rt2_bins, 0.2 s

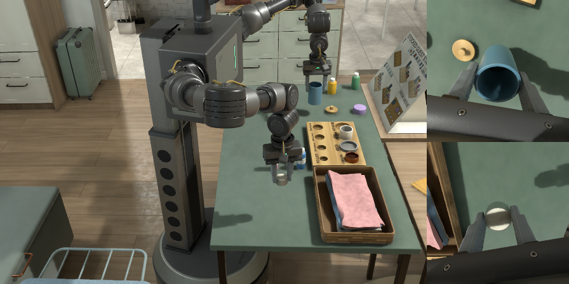R 418 -313 152, 0 0 -100, -87 -49 0, 37. L 393 340 127, 0 0 -100, -95 -31 0, 58. Base. Camera 696 -1444 1081, -34 76 -56, 93 37 -6

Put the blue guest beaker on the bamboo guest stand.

0 128 128 128 128 128 128 176 151 109 130 128 128 128 133 128 128 128
